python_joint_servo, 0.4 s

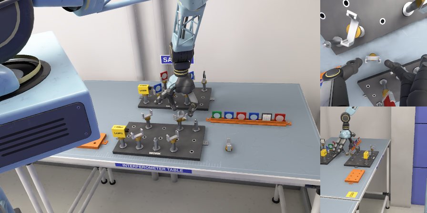R joints -21 87 34 69 -56 39 -43, 632 509 57, -2 4 -100, -43 90 4, 62, tips 0 -44 176, 30 124 157, 0 41 178, -30 124 157. Torso joints 922. Base. Camera 131 -454 737, 33 79 -52, 90 -43 -10
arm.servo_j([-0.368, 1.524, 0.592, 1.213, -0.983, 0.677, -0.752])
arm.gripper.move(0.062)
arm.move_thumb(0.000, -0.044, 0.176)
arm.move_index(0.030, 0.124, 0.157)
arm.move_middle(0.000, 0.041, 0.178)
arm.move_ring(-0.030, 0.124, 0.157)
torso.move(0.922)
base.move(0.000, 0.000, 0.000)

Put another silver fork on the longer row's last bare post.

arm.servo_j([-0.376, 1.549, 0.586, 1.188, -0.985, 0.667, -0.760])
arm.gripper.move(0.048)
arm.move_thumb(0.000, -0.037, 0.176)
arm.move_middle(0.000, 0.034, 0.178)
